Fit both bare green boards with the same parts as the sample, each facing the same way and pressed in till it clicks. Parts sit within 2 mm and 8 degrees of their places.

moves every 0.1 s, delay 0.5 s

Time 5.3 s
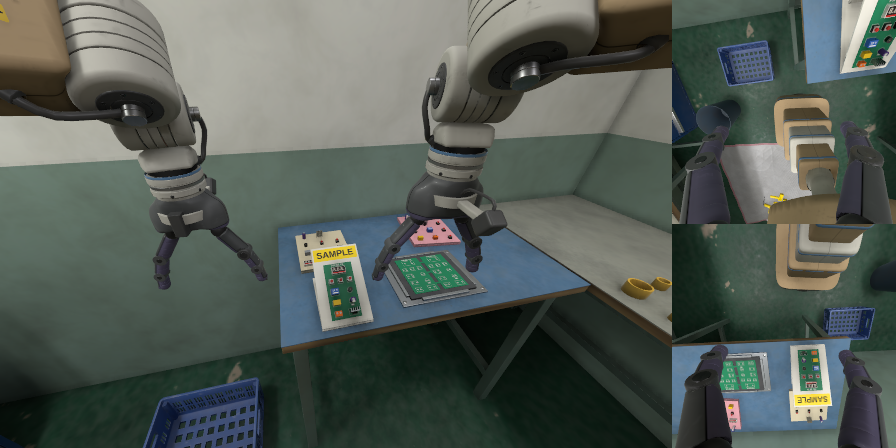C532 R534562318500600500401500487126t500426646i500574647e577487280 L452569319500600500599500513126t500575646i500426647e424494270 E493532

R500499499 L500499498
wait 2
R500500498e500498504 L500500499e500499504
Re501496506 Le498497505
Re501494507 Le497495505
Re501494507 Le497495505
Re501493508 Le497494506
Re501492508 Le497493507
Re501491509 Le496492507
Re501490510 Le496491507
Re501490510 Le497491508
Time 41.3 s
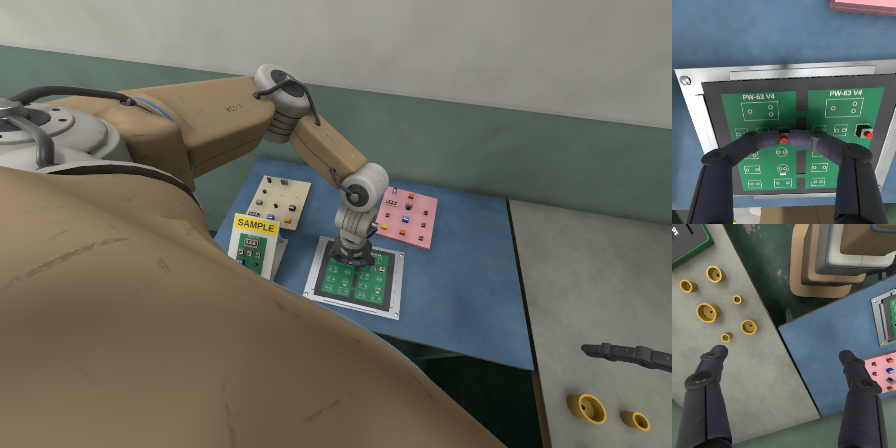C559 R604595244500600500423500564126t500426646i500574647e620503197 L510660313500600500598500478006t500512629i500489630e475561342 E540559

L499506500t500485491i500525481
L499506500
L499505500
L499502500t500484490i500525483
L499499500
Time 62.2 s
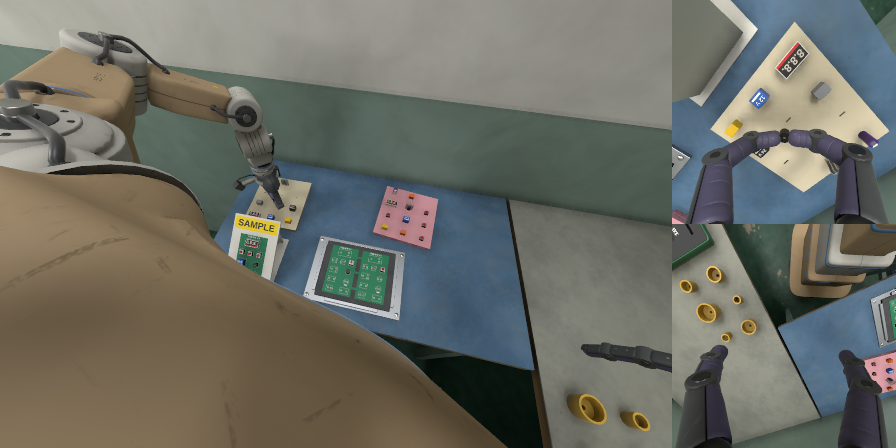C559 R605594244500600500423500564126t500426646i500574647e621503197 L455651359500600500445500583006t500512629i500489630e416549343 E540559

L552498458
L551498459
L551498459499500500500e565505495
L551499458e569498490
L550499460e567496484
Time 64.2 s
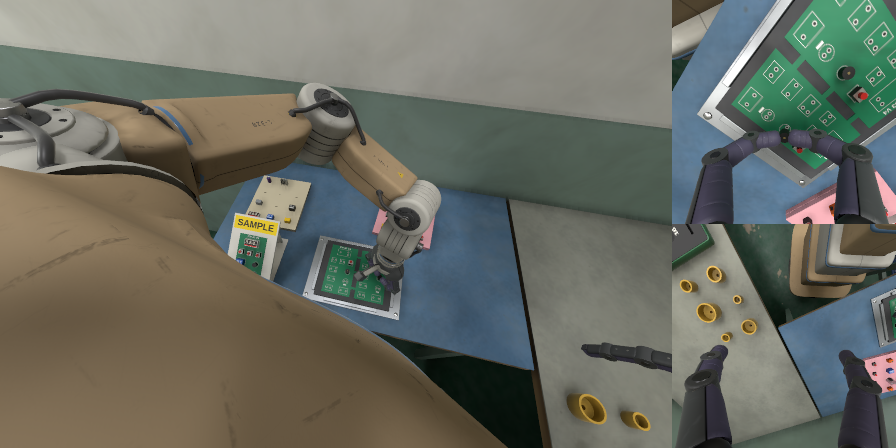C559 R604594244500600500423500564126t500426646i500574647e620503197 L529657302500600500446500584006t500512629i500489630e493561330 E540559

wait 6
L500500500
L501502500
L500503499
L499502499
L499502500
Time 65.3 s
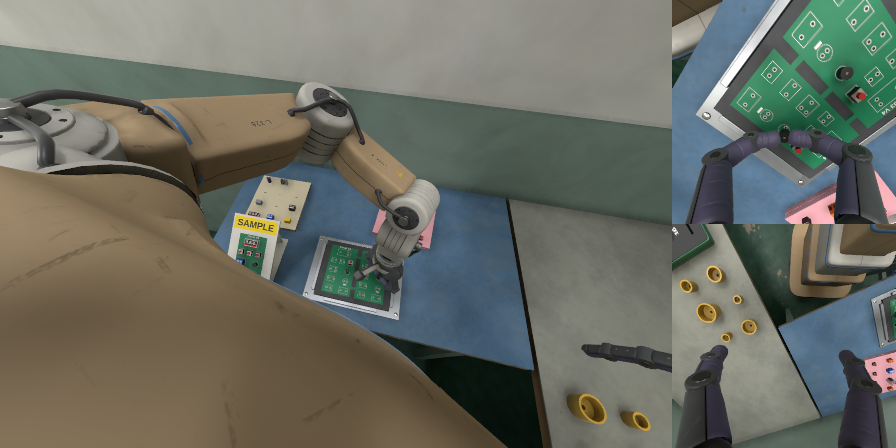C559 R604594244500600500423500564126t500426646i500574647e620503197 L529657302500600500446500584006t500512629i500489630e492561330 E540559

L499502500
hold
L498500500
hold
hold
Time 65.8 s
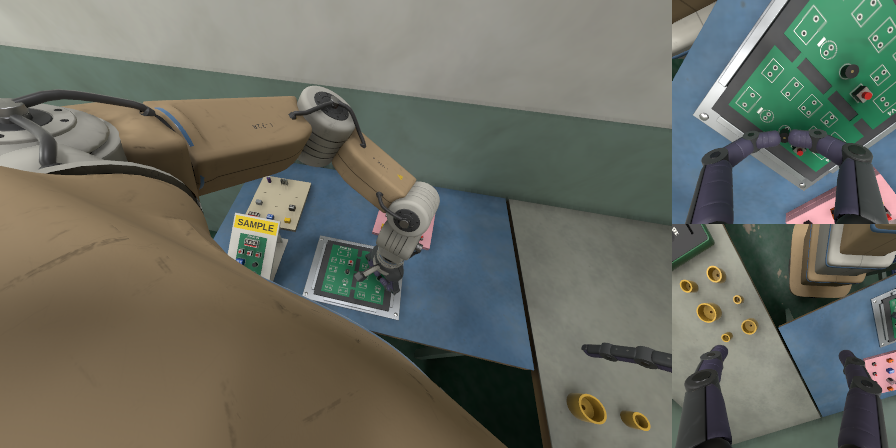C559 R604594244500600500423500564126t500426646i500574647e620503197 L529659302500600500446500584006t500512629i500489630e493562330 E540559

L498502499
L498504499
L498504500
L498506500
hold
hold
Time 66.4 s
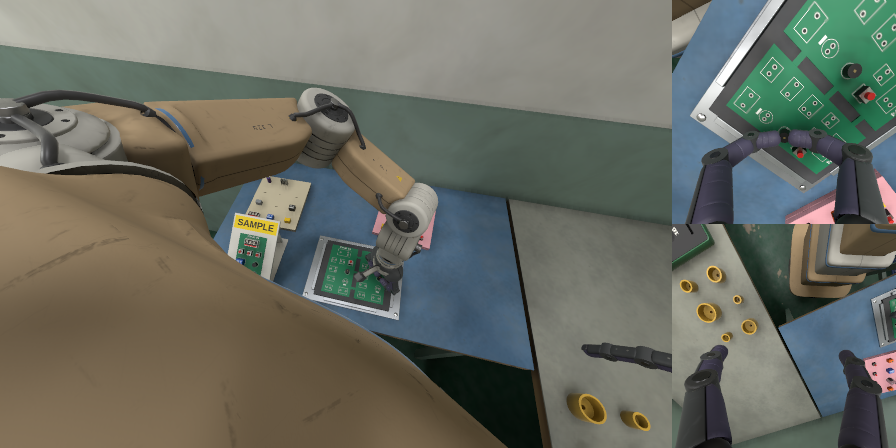C559 R604594244500600500423500564126t500426646i500574647e620503197 L529660302500600500446500584006t500512629i500489630e492563329 E540559

L498501499
L498498499
hold
hold
R505502494 Lt500488492i500519487
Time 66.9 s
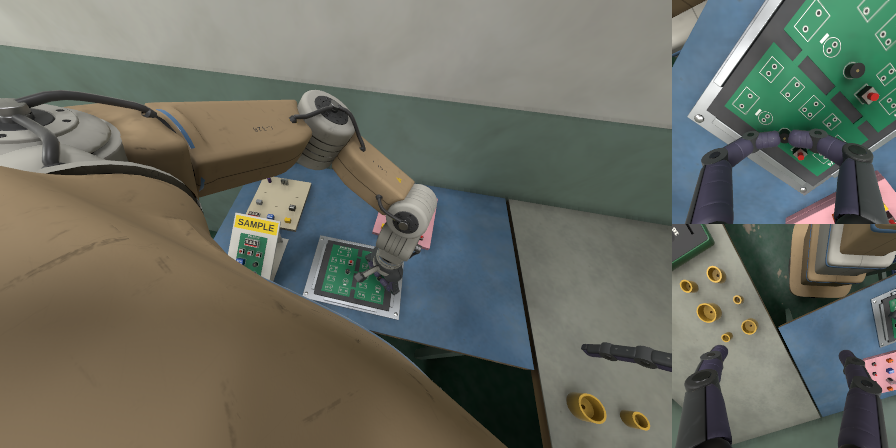C559 R604594244500600500423500564126t500426646i500574647e620503197 L530661302500600500446500584006t500512629i500489629e493563329 E540559

R514508487500499500500 L498498500t500496498i500507497
R526516475500498500500 Lt500501500i500499500
R535522464500498499500 L499496500t500503500i500497500
R538526455500498499500 L499488499t500505500i500495500
R537528449500497499500 L499478499t500506500i500494500
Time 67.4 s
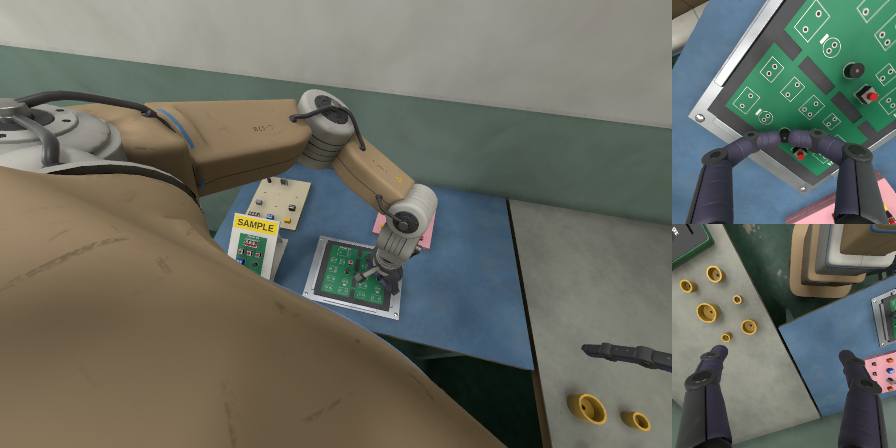C559 R605595243500600500423500564126t500426646i500574647e621503196 L530660302500600500446500584006t500512629i500489630e493563329 E540559

R532528446500497499500 L499471500t500503500
R525525448500497499500 L498467502i500498500e504474507
R517518460e492529466 L495459508e503460511
R509511473499499498500 L490451515e496450515
R503504486 L482448527e482450521
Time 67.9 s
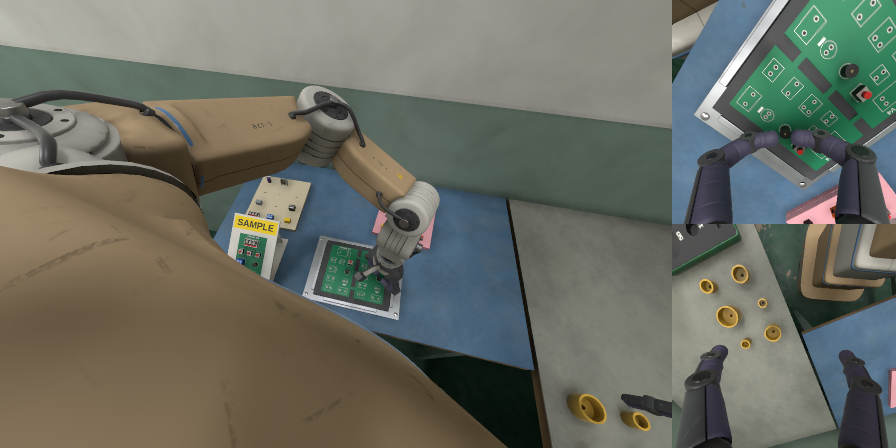C559 R624608223499600501420499561126t500426646i500574647e624517174 L529656302500600500446500584015t500517630i500485630e492560331 E540559

L474447538500500501500e469445523
L467446541e458449522
L464448540e452450517
L462469536e454468512
L460488534e454487511
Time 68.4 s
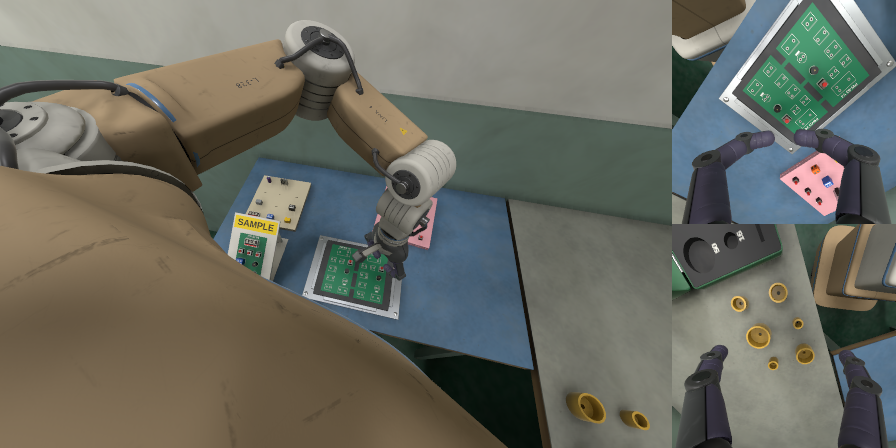C559 R632617206500600501418499558126t500426646i500574647e620530157 L525633309501600500446500584019t500518630i500483630e488539339 E540559

L459498530
L461499525
L469499518
L479499510
L490499504
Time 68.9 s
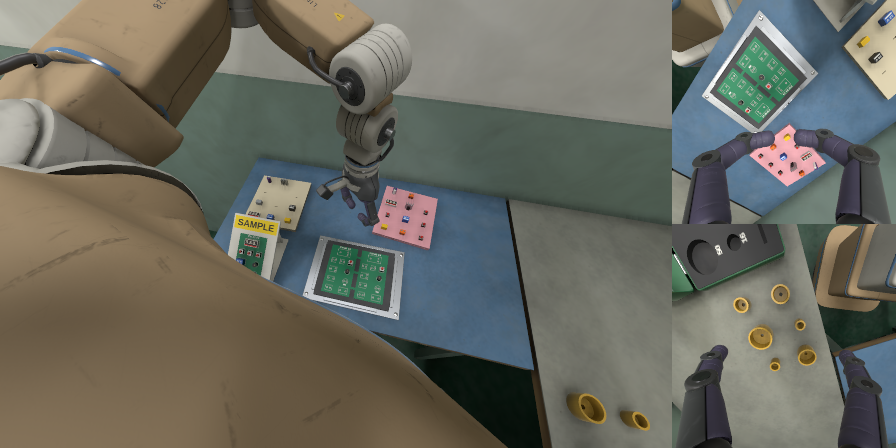C559 R633617205500600500419500558126t500426646i500574647e621530157 L507614329500600500446500584019t500518630i500483630e463519348 E540559

hold
hold
hold
L499499500
hold
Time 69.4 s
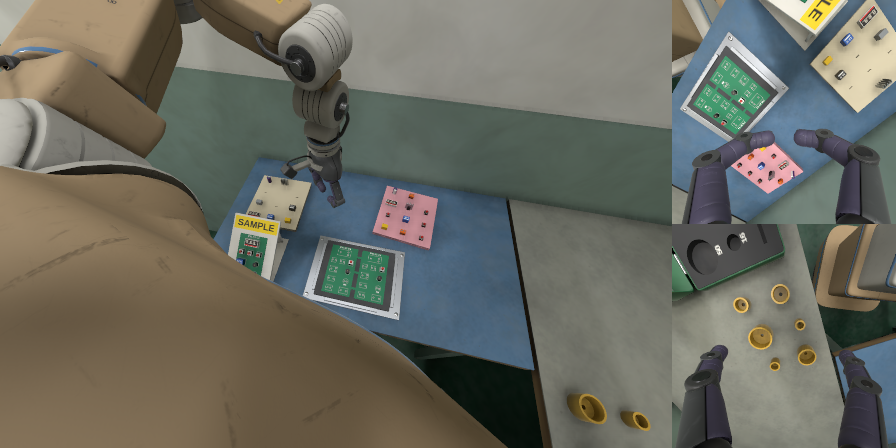C559 R633617205500600500419500558126t500426646i500574647e621530157 L494614337500600500446500584019t500518630i500483630e448520350 E540559

hold
R498498501
hold
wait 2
B500500502
B500500507
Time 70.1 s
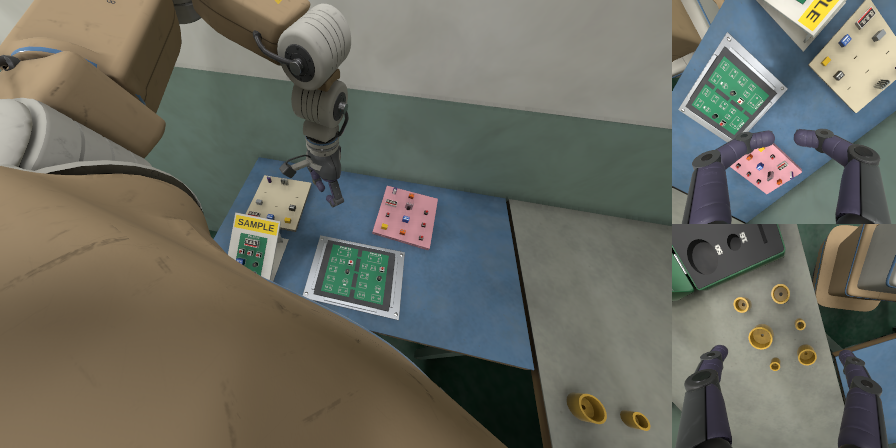C559 R633617205500600500419500558126t500426646i500574647e621530157 L494614337499600500446500584019t500518630i500483630e448520350 E540559

B500501516
B500502524
B499502532
B499502541
B499503548
B499503555
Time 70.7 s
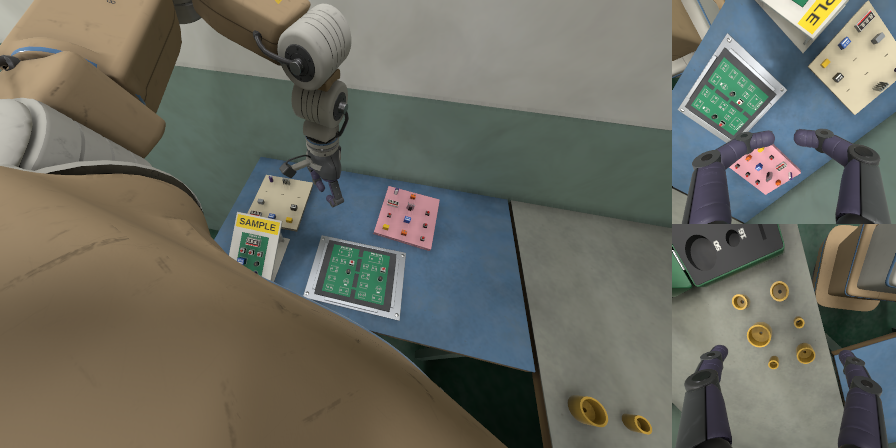C559 R633617206500600500419500558126t500426646i500574647e621530157 L494614337499600500446500584019t500518630i500483630e448520350 E540559

B499504562
B499504566
B499504573
B499504575
B498505580
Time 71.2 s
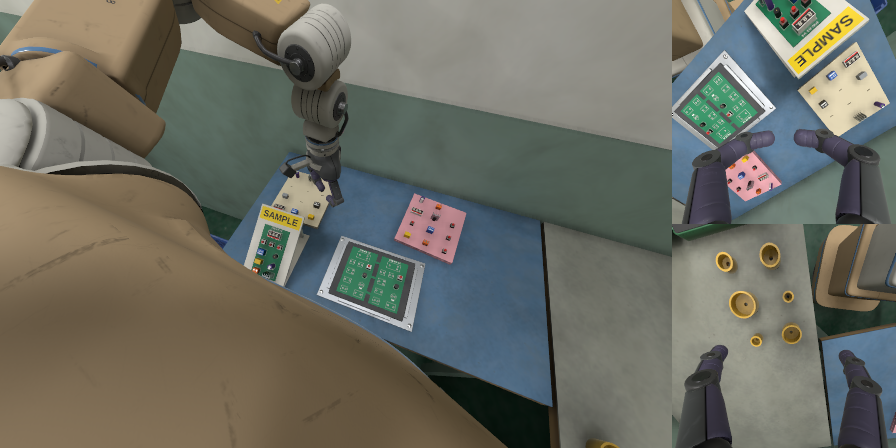C559 R633617206500600500419500558126t500426646i500574647e621530157 L494614337499600500446500584019t500518630i500483630e448520350 E540559

B498505583
B499505582
B499505584
B498505584
B498505582
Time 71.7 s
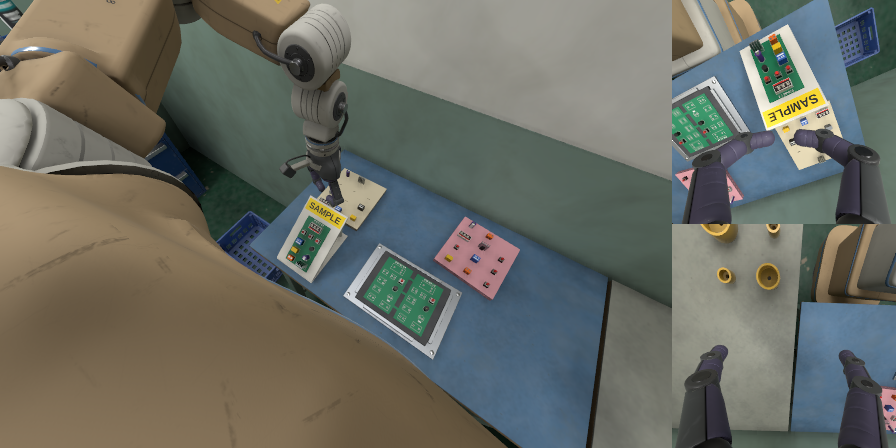C559 R632617205500600500419500558126t500426646i500574647e621530157 L494614337499600500446500584019t500518630i500483630e448520350 E540559

B498505582
B498505579
B499504573
B499504568
R500499499 B499504563
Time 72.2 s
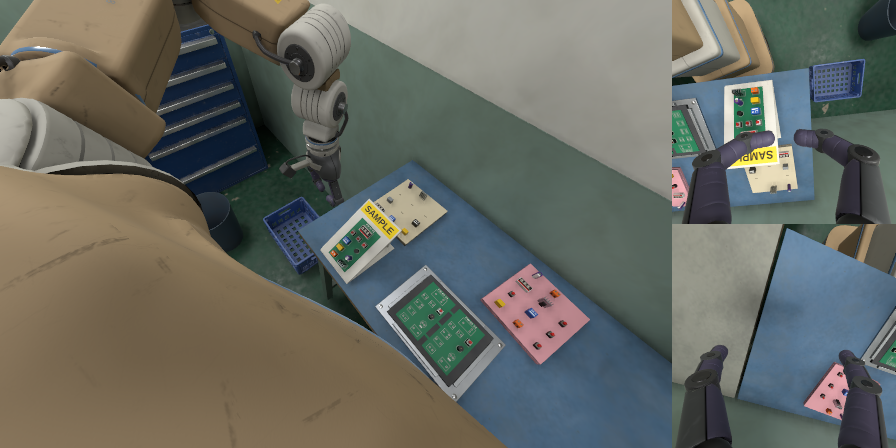C559 R632617205500600500419500558126t500426646i500574647e621530157 L494614337500600500446500584019t500518630i500483630e448520350 E540559

B499504558
B499503550
B499502544
B499502536
B500502528
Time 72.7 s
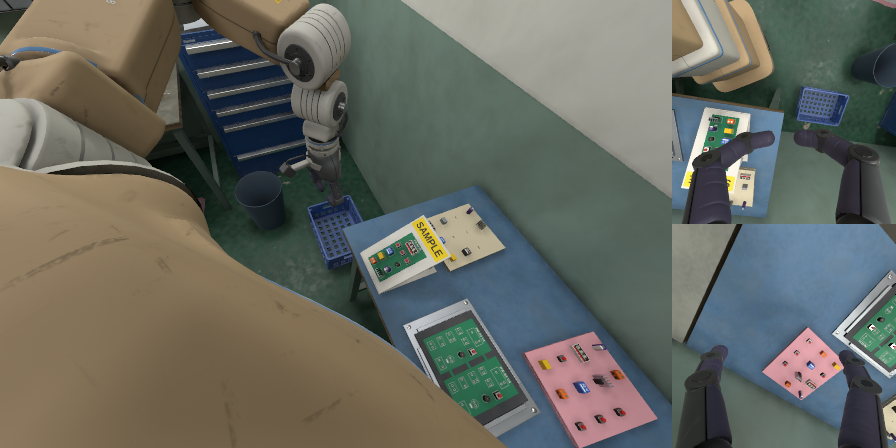C559 R633617205500600500419500558126t500426646i500574647e621530157 L494614337500600500446500584019t500518630i500483630e448520350 E540559

B500501519
B500501511
hold
hold
hold
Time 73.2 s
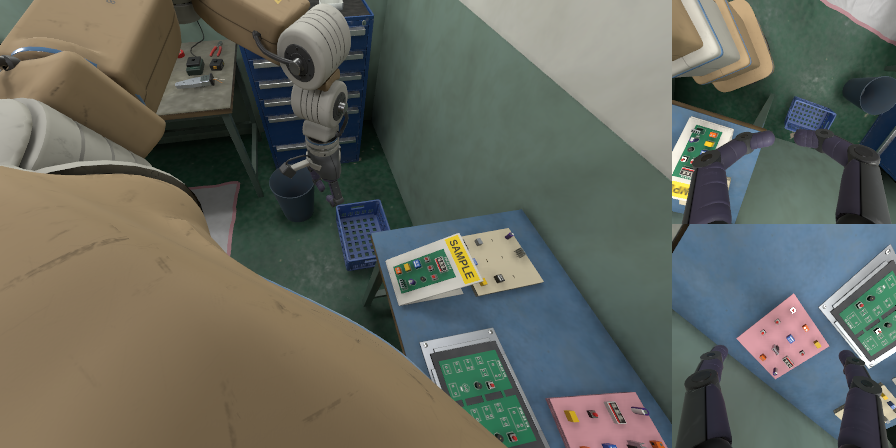C559 R633617205500600500419500558126t500426646i500574647e621530157 L494614337500600500446500584019t500518630i500483630e448520350 E540559

E499500
E487499
E464497
E432495
E400492
E373490
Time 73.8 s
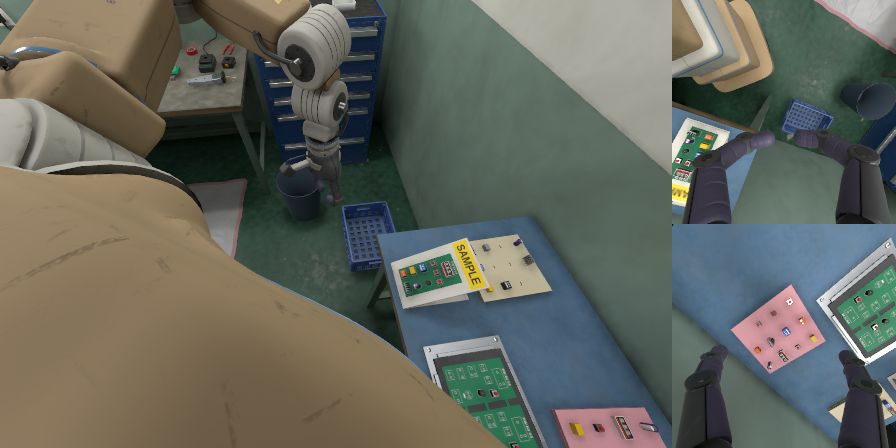C559 R633617205500600500419500558126t500426646i500574647e621530157 L494614337499600500446500584019t500518630i500483630e448520350 E540559

E354489
E345488
E345488
E356489
E375490
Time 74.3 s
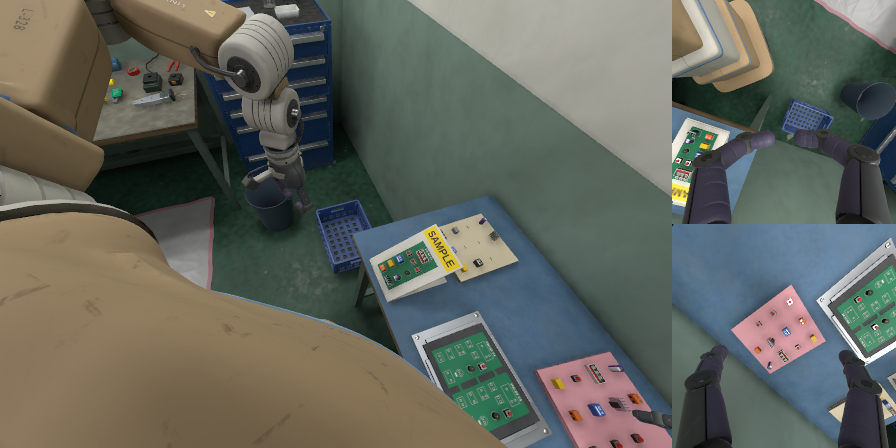C558 R635617245500600500405500531126t500426646i500574647e638530196 L463614330499600500424500564019t500518630i500483630e416521329 E523557

E403492
E436495
hold
hold
hold
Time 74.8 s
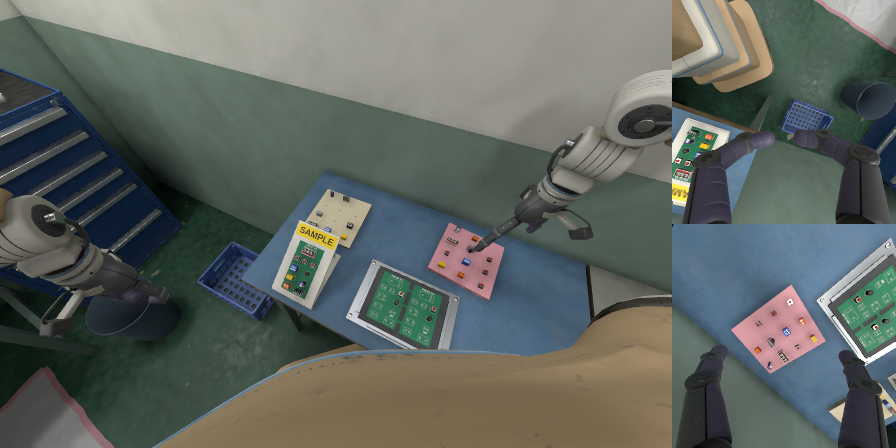C554 R584619337500600500412500453126t500426646i500574647e622532305 L404615271500600500401500489019t500518630i500483630e372522236 E477554

hold
hold
hold
hold
hold
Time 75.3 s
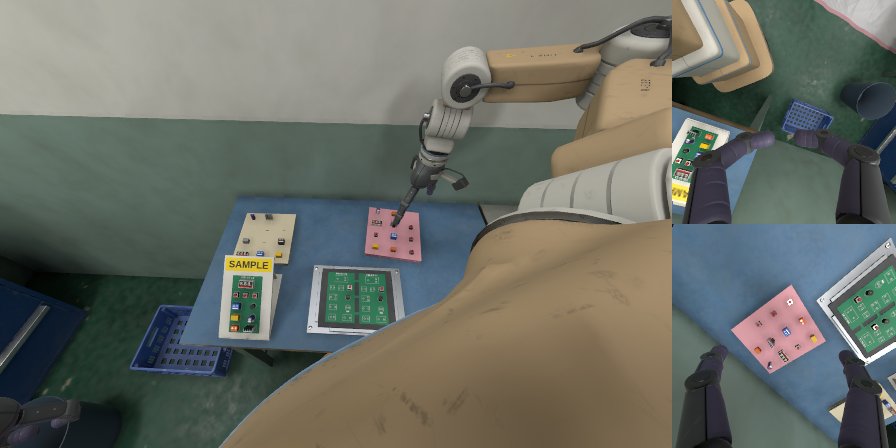C553 R551619356500600500429500430126t500426646i500574647e597532336 L397616242500600499408500462019t500518630i500483630e376522200 E460553

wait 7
Rt500501500i500499500
R499499500500501500500t500512500i500488500
R499501501500503500500
R498504504500505500500t500511499i500489499
R496506506500507500500t500507499i500490499
R495506508500508500500t500506500i500489500
R494507508501509500500t500505500i500488500e490502507
R494507508501509500500t500506500i500488499e490505507
R495508508500509500500t500507500i500488495e490505507
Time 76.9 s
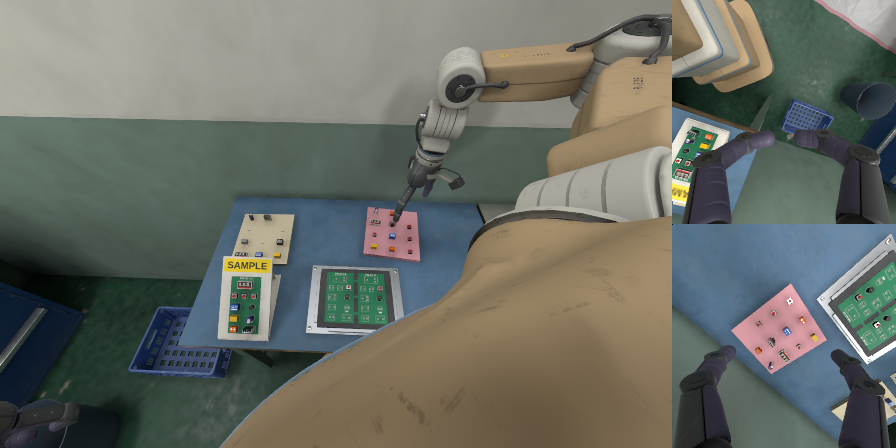C553 R550620357500600500426500433107t500438646i500562647e595532337 L397616242500600499408500462019t500518630i500483630e376522199 E460553

R495508508500509500500t500508500i500488489
R495508508501509500500t500508500i500487485
R494507508501509500500t500508497i500489489
R494507509501509501500t500508494i500489494
R495507509500509501500t500508490i500490498e490506505
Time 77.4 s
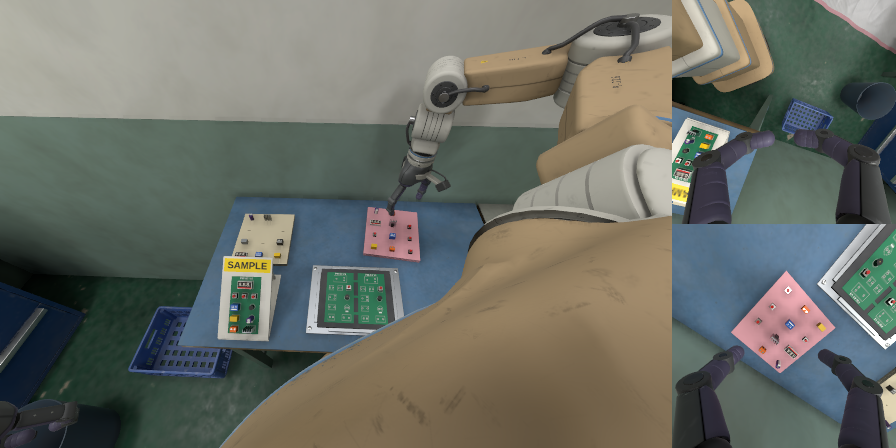C553 R547625362500600500416500446080t500447646i500544645e590533340 L397616242500600500408500462019t500518630i500483630e376522199 E460553

R495507508500510500500t500512487i500489499e489507506
R495508508500510500500t500511490i500495500
R494508509501509500500t500509494i500495500
R494508508501509500500t500506498
R495507508501509500500t500505500
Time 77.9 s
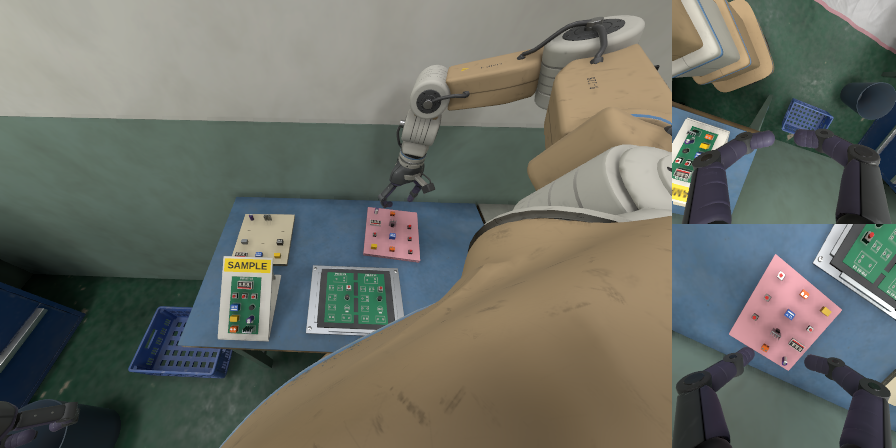C553 R544629368500600500408500461049t500460640i500526631e585534343 L397615242500600500408500462019t500518630i500483630e376522199 E460553

R495507508500509500500t500505500
R495507509500509500500t500504499i500498499
R494508509501510500500t500507497i500491496
R494508509501510500500t500502500i500499500
R495507508501509500500t500504499i500493497
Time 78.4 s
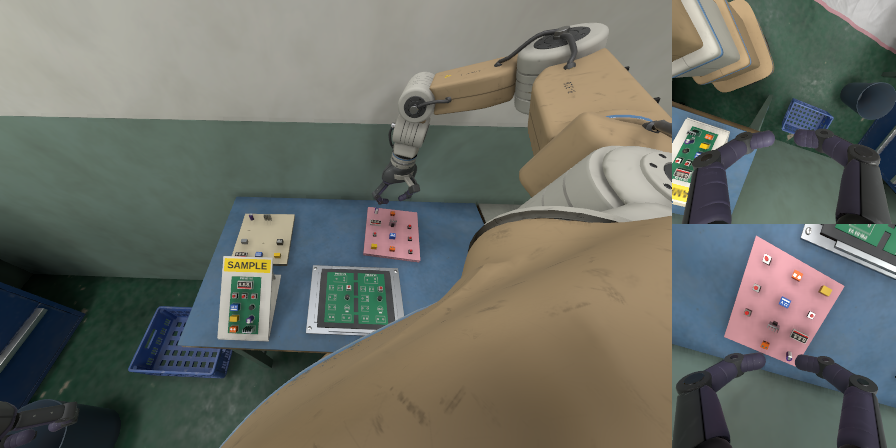C553 R542635373500600500403500478028t500474630i500519631e579537346 L397615242500600499408500462019t500518630i500483630e376522199 E460553

R495507508500509500500t500501502i500505502
R495507508500509501500t500501501
R495508508501509500500
R495507508501509500500
R495507507501508500500
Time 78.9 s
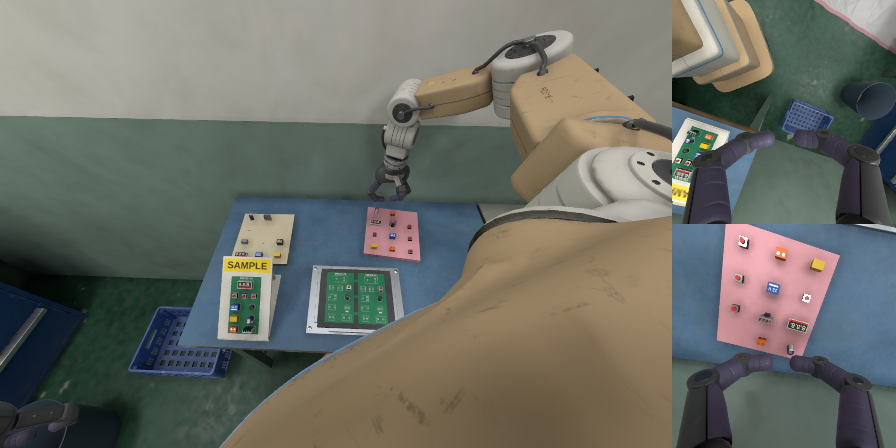C553 R539640378501600500400501495017t500480629i500514629e572540348 L397615242500600499408500462019t500518630i500483630e376522199 E460553

R496513505500505500500
R498518502500503500500
R500517500
R500513499
R500506499
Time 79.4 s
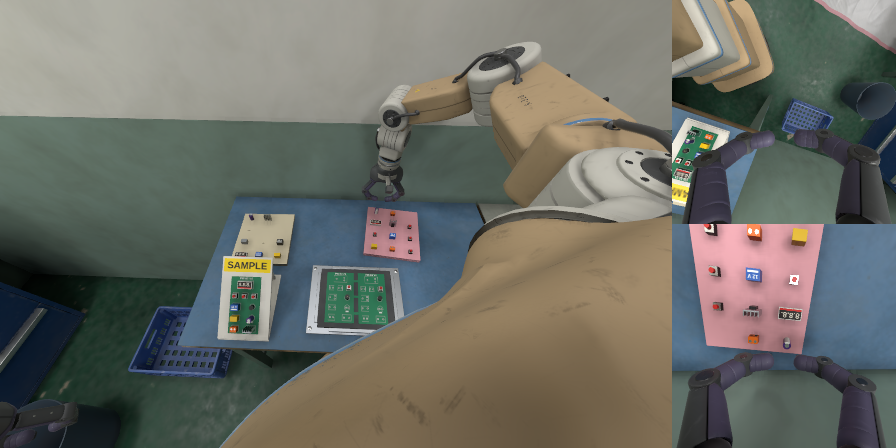C553 R536645383500600500401500511020t500481630i500518630e565544349 L397615242500600499408500462019t500518630i500483630e376522199 E460553

R500501498
hold
hold
hold
hold
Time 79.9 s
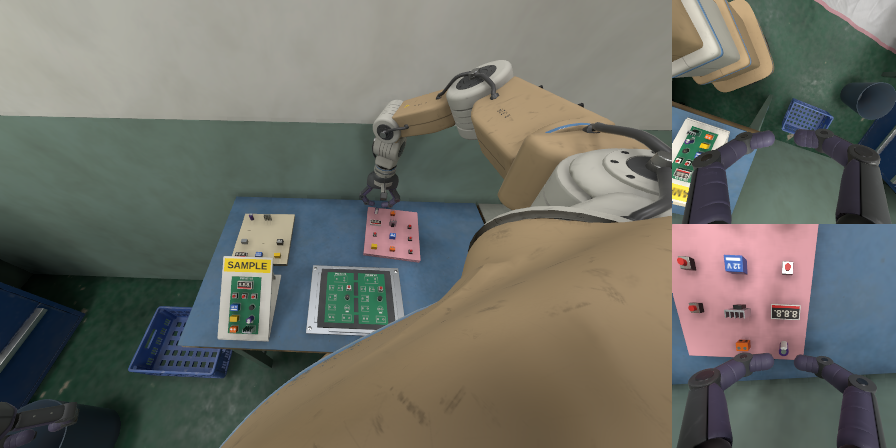C553 R535653384500600499401500514020t500481630i500518630e561549349 L397615242500600499408500462019t500518630i500483630e376522199 E460553

hold
R501504500501501500500
R501509501
R500512500
R500510499
R500507499
R501503499
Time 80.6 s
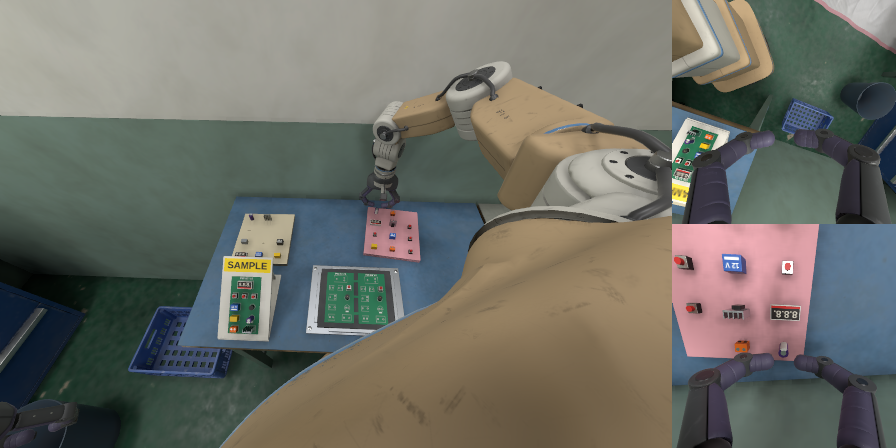C553 R535654384500600500401500515020t500481630i500518630e561550349 L397615242500600499408500462019t500518630i500483630e376522199 E460553

hold
R500499498500501501500
hold
R501498499500500500500
hold
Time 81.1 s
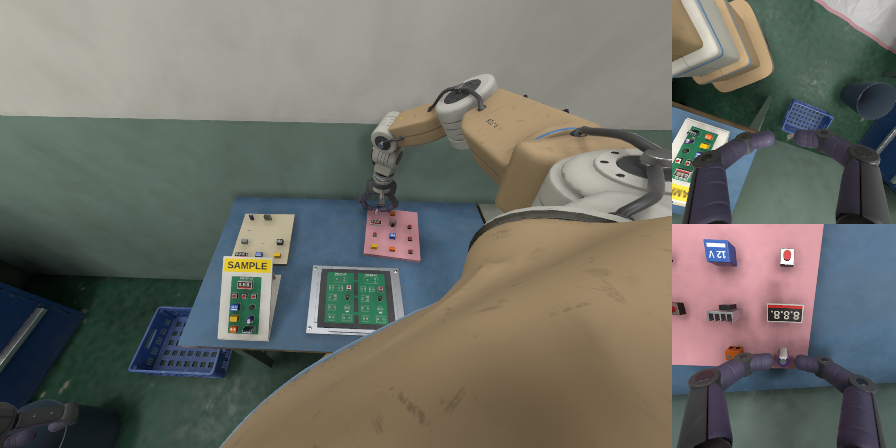C553 R536659385500600500401500515020t500481630i500518630e558554348 L397615242500600499408500462019t500518630i500483630e376522199 E460553

hold
R500498498t500506500i500495500
hold
Ri500495500
Rt500503500i500495500
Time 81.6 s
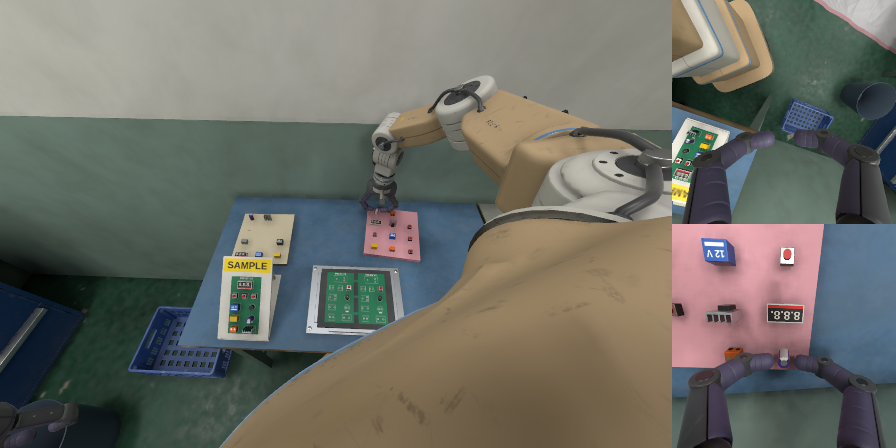C553 R536660385500600500401500515020t500481630i500518630e558554348 L397615242500600499408500462019t500518630i500483630e376522199 E460553

Rt500501499i500496498
Rt500507494i500486491
Rt500513490i500478484
Rt500515489i500477483
Rt500516490i500476483
hold
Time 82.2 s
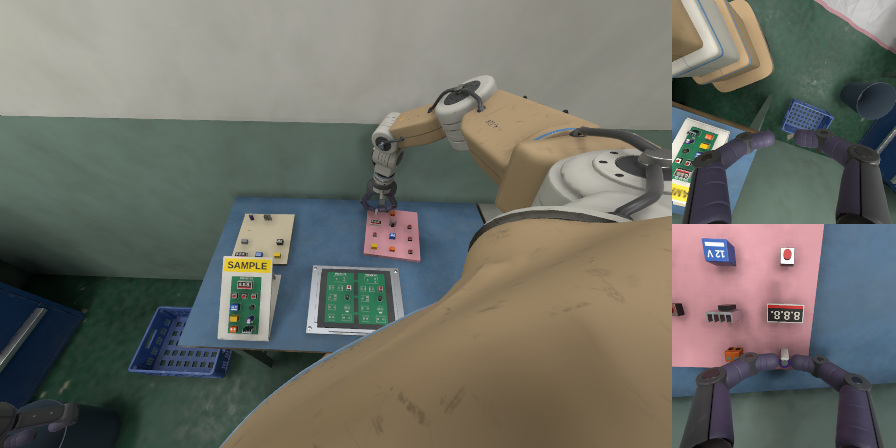C553 R536660385500600500401500515010t500487630i500513631e558554348 L397615242500600499408500462019t500518630i500483630e376522199 E460553

hold
R500488498i500475483
R500478498
R500475494e508481502
R499478488
R498486473500499500500
R498495458500498500500
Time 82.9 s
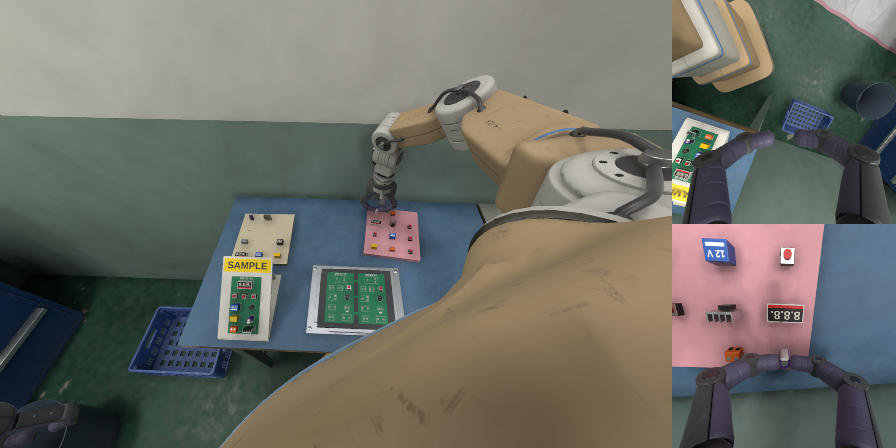C553 R536659385500600500401500515007t500488629i500512630e559553348 L397615242500600499408500462019t500518630i500483630e376522199 E460553

R497498446500498500500
R496498438499497500500
R495498434499497500500
R495499434499497500500
R495499433499497500500e495505501
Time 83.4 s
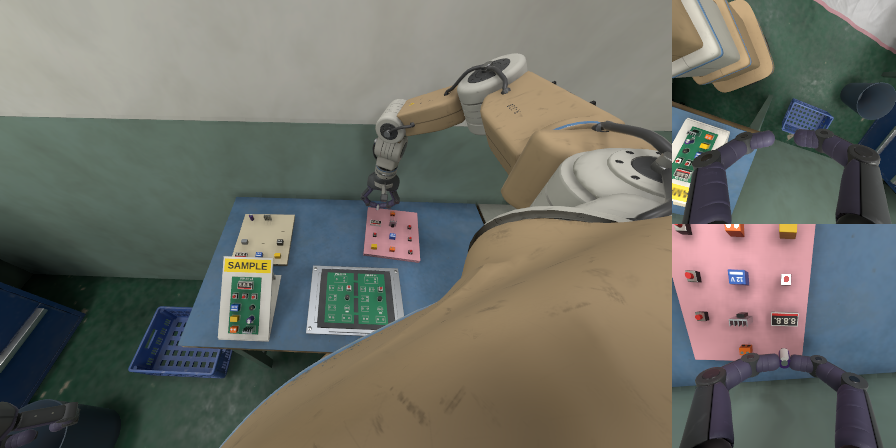C553 R535650377500600501401500515007t500488629i500512630e569546348 L397616242500600499408500462019t500518630i500483630e376522199 E460553

R495499435499498500500e486507503
R495499433499498500500e478512504
R495499435499497500500e467516504
R495499439499497500500e458519503
R496500445499498500500e452521500
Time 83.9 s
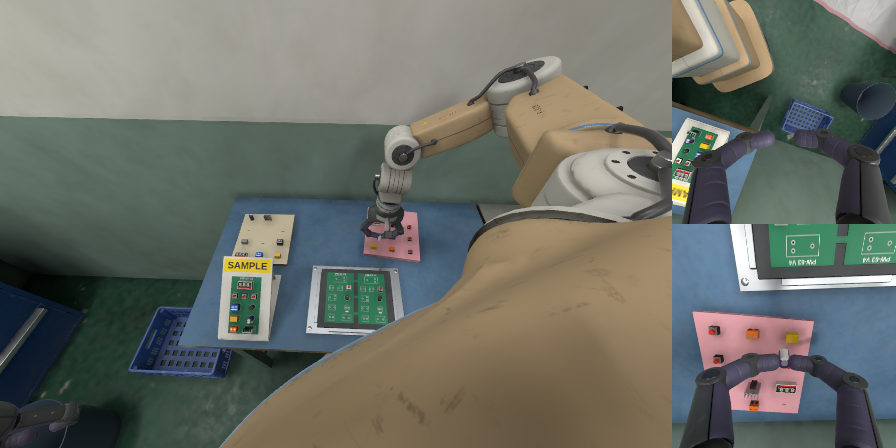C553 R533650345500600501400500510007t500488629i500512630e575547347 L397616242500600499408500462019t500518630i500483630e376522199 E460553

R498506460500499500500
R499513474500499500500
R500515487
R501512496
R501506499
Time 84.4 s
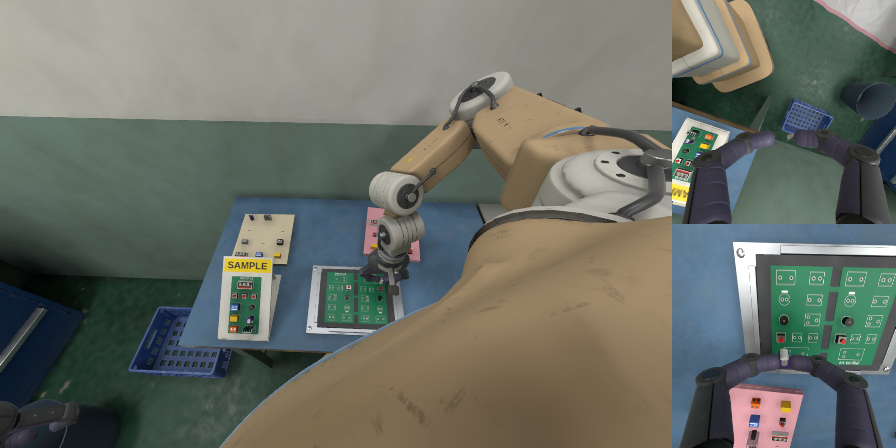C553 R530650311500600501400500505007t500488629i500512630e556556348 L397616242500600499408500462019t500518630i500483630e376522199 E460553

hold
R500499500
R500499500
hold
hold
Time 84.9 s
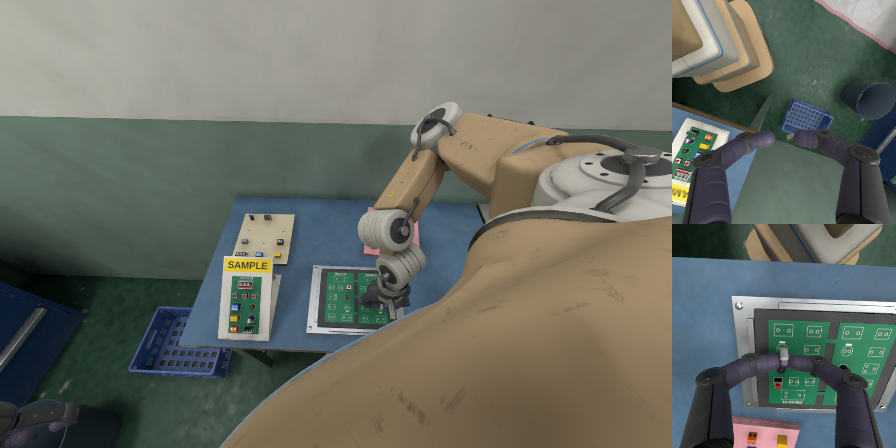C553 R530657302500600501400500504007t500488629i500512630e551564346 L397616242500600500408500462019t500518630i500483630e376522199 E460553

hold
hold
hold
hold
hold
hold
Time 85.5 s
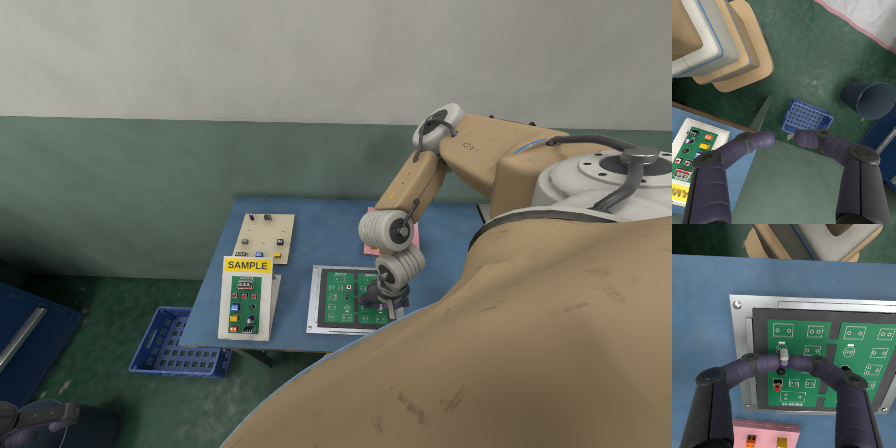C553 R530657302500600500400500504007t500488629i500512630e551564346 L397616242500600500408500462019t500518630i500483630e377522199 E460553

hold
R502500500
R503501501500501500500
R503501500
R501502500
R500502499t500515490i500475481
R500502499
R501502499500500501500
R501503499
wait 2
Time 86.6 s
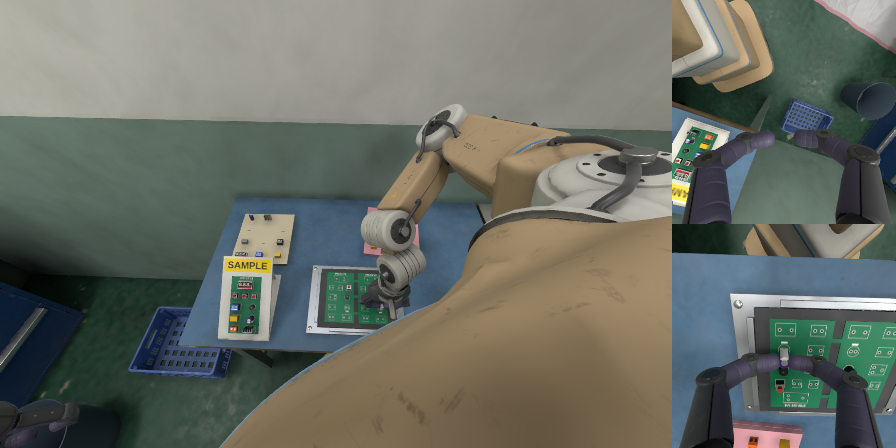C553 R530658302500600500400500505007t500488629i500512630e553564345 L397616242500600500408500462019t500518630i500483630e376522199 E460553

hold
hold
R501502499
R501505499
R501506499
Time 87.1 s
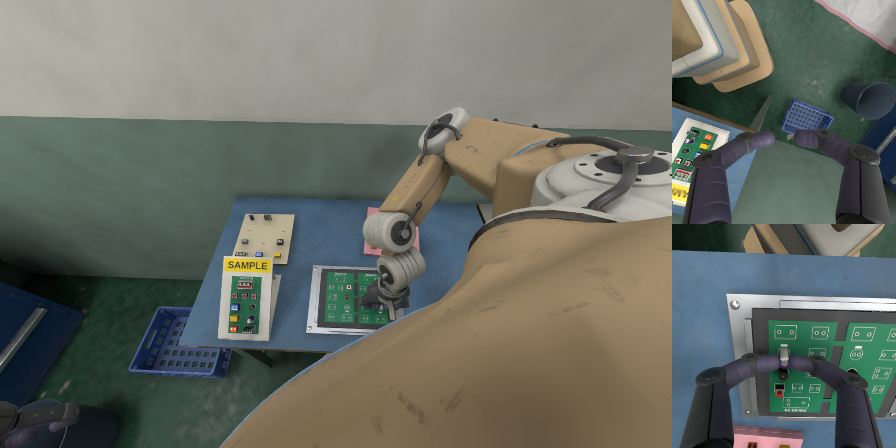C553 R530660302499600500400499505007t500488629i500512630e554565345 L397616242500600500408500462019t500518630i500483630e376522199 E460553

R501507500
Ri500475483
R501505499
R501502499
R501499499
hold
